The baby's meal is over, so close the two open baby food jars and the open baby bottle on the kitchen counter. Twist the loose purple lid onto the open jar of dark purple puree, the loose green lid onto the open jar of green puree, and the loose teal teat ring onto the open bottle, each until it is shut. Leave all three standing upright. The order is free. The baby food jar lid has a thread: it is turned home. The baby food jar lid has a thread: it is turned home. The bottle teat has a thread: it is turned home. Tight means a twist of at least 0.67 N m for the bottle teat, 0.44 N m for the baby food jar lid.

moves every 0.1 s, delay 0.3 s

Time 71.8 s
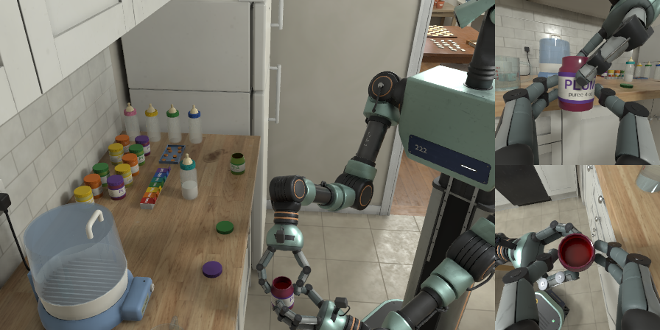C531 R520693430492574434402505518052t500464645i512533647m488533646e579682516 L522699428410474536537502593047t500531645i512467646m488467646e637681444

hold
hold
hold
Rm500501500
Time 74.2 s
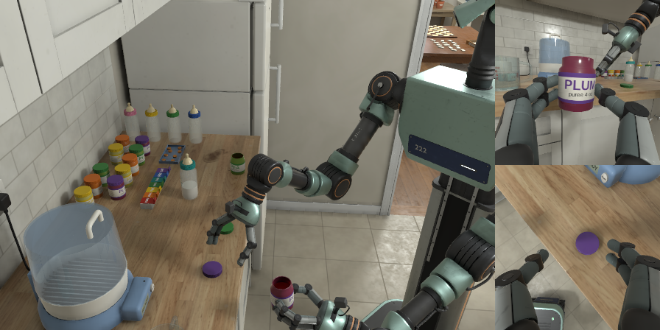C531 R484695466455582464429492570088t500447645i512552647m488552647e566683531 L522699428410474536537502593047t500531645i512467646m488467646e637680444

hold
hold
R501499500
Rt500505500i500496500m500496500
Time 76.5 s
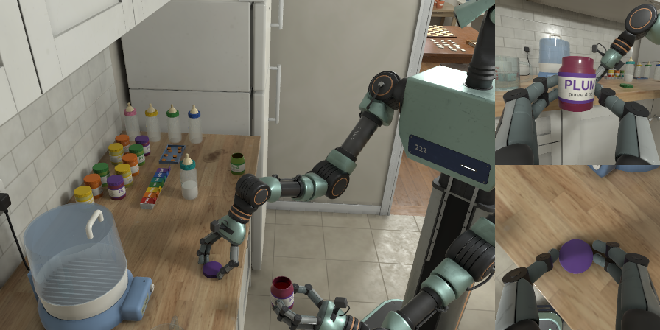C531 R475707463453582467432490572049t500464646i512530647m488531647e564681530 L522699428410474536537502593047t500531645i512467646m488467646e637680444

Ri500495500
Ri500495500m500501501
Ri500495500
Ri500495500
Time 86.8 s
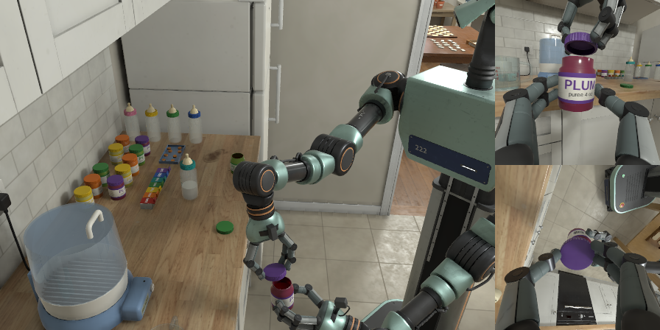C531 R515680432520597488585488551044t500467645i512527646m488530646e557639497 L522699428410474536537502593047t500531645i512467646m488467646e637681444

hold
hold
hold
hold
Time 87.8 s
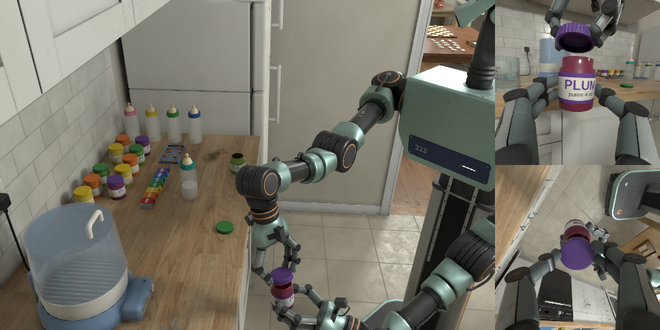C531 R517680430522597488576490564044t500467645i512527646m488530646e557637496 L522699428410474536537502593047t500531645i512467646m488467646e637681444

R504508504499500502500
R504509504
R503506502
R502505501
R503505501
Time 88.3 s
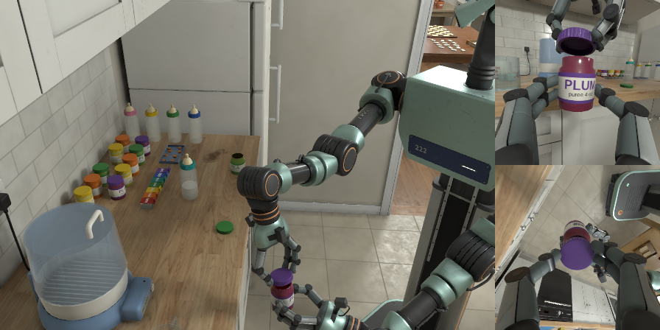C531 R518683431521597487576492564044t500467645i512527646m488530646e559642497 L522699428410474536537502593047t500531645i512467646m488467646e637681444

R504502500
R505500500
R506500500 L501497501500500500500
R506500499
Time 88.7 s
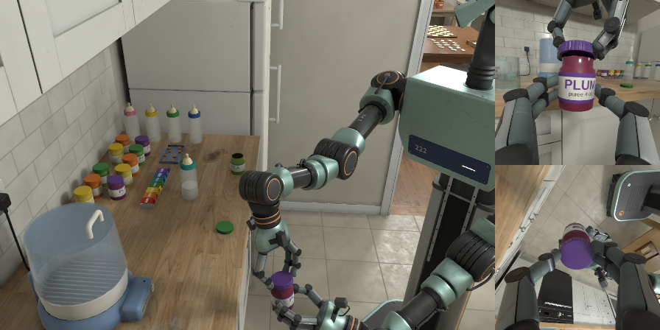C531 R518685431520597487576492564044t500467645i512527646m488530646e559643497 L522700428410474536537502593047t500531645i512467646m488467646e637681444

R505500499502500503500
R504500500503500506500
R504501500504500508500
R504501500504500508500
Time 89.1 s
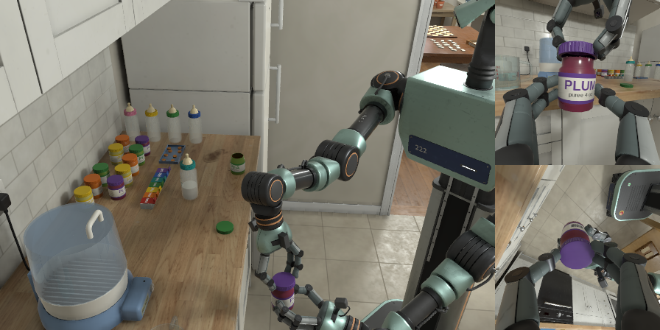C531 R519685430520597487577492564044t500467645i512527646m488530646e560644496 L522700428410474536537502593047t500531645i512467646m488467646e637681444

R503501500504500508500
R502501501504500507500
R500501502502500505500
hold
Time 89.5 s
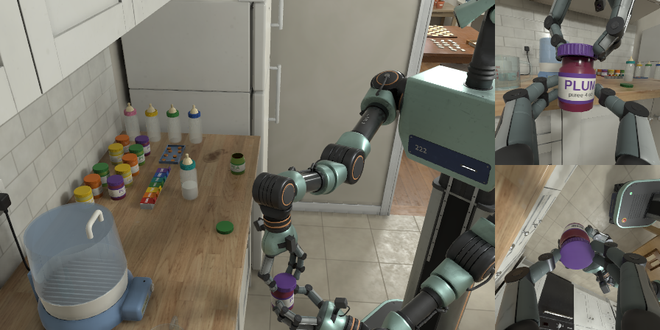C531 R520685430511599492577497564044t500467645i512527646m488530646e564646494 L522700428410474536537502593047t500531645i512467646m488467646e637681444

hold
R500501502500500500500
hold
hold
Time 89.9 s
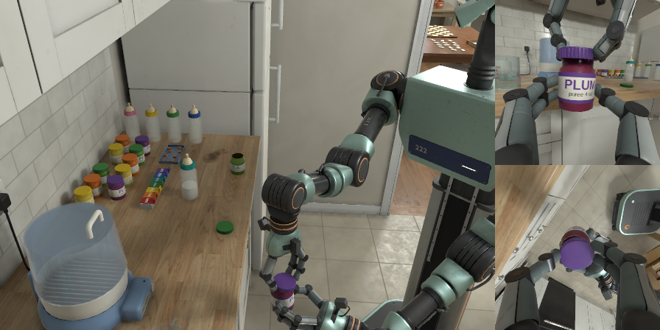C531 R520685430504600496577500564044t500467645i512527646m488530646e566647493 L522700428410474536537502593047t500531645i512467646m488467646e637681444

R502498501501500504500
R503496501503500507500
R504496501504500509500
R503497501504500510500
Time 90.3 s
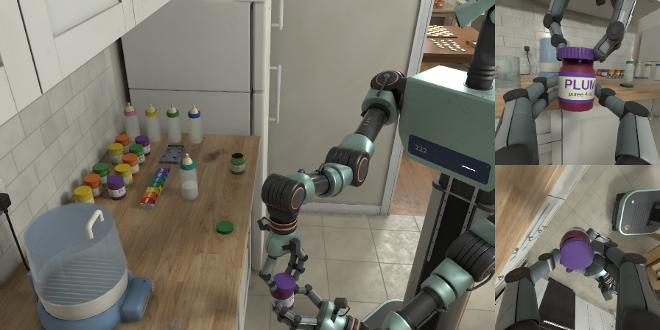C531 R520686430504600496577500564044t500467645i512527646m488530646e566646493 L522700428410474536537502593047t500531645i512467646m488467646e637681444

R501499501
R498500502
R496499503
R497499503
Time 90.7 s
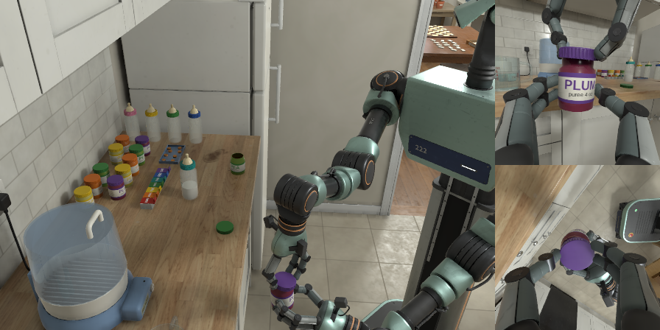C531 R520685430492600501577505564044t500467645i512527646m488530646e571649491 L522699428410474536537502593047t500531645i512467646m488467646e637681444

R499499503499500498500
R500500502498500496500
R500500502497500494500
R500501502497500493500
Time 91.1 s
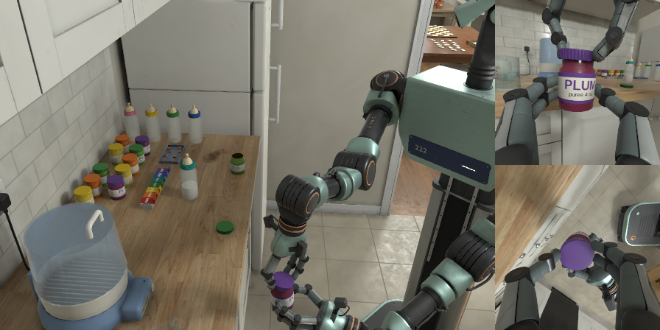C531 R519685430490600502577506564044t500467645i512527646m488530646e571648491 L522699428410474536537502593047t500531645i512467646m488467646e637681444

R500501502497500493500
R500501501498500494500
R502500501498500496500
R503499501
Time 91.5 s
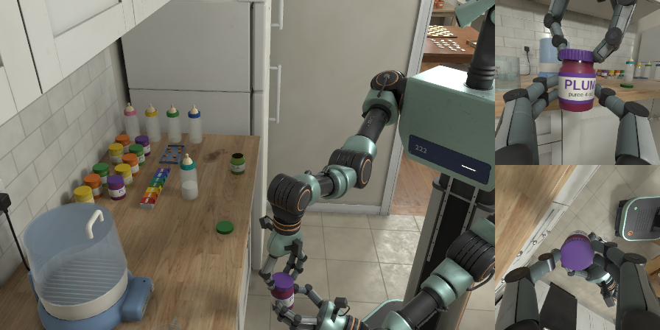C531 R519686430498600498577503564044t500467645i512527646m488530646e567647492 L522699428410474536537502593047t500531645i512467646m488467646e637681444

R503499501
hold
hold
hold
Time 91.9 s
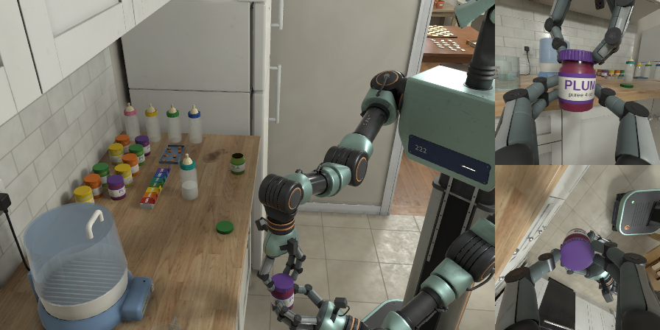C531 R519686430504600496577500564044t500467645i512527646m488530646e565646493 L522699428410474536537502593047t500531645i512467646m488467646e637681444

R502500501
R502502501
hold
R501502501500501500500
R501501501500508500500
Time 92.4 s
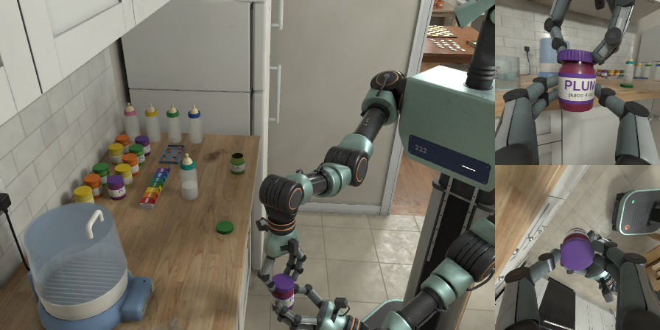C531 R519686430504600496577500564044t500467645i512527646m488530646e565647493 L522699428410474536537502593047t500531645i512467646m488467646e637681444

R502500501501517500500
R502500501501532499500
R502500501501545498500
R502500501502554498500
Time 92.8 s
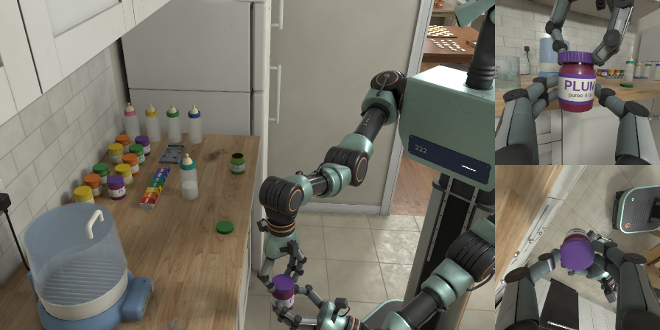C531 R519687430504600496581499558044t500467645i512527646m488530646e565646493 L522700428410474536537502593046t500531645i512467646m488467646e637681444

R502500501502557498500
R502500500502558498500
R502501500502559498500
R502500500502560498500
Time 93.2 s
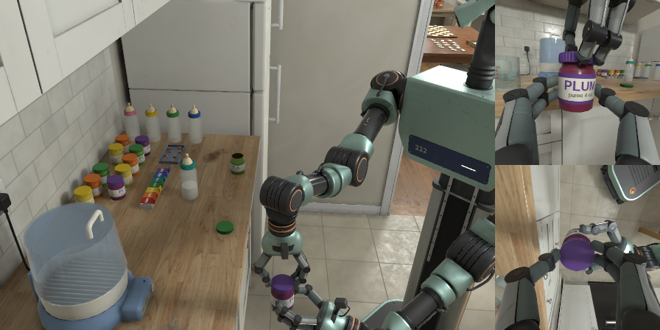C531 R520687430505600497600495497044t500467645i512527646m488530646e566647493 L522700428410474536537502593046t500530645i512467646m488467646e637680444

R501500500502559498500
R501500500503558498500
R500500500503558498500
R500500500502558498500
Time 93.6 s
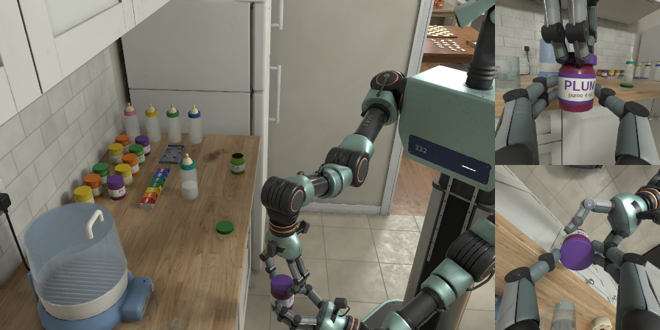C531 R520687430504600496564494424044t500467645i512527646m488530646e566647493 L522699428410474536537501593046t500530645i512467646m488467646e637680444

R500500501502558498500
R500500501503559498500
R499500501503559498500
R500500501503557498500
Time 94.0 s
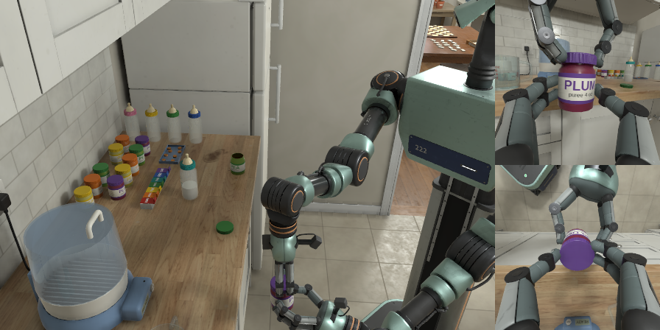C531 R520687429504600496488496401044t500467645i512527646m488530646e566646493 L522699428410474536537501593046t500531645i512467646m488467646e637680444

R500500502502558498500
R500500502502558498500
R500500503502558497500
R500500503503559497500
